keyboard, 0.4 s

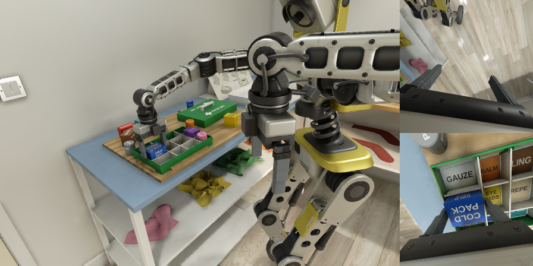R -215 452 803, 0 100 0, 70 0 72, 83. L 105 272 385, 0 100 0, 10 0 -100, 110. Base. Camera 519, -4 44 90, 100 9 0

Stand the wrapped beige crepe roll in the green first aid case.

R> r23
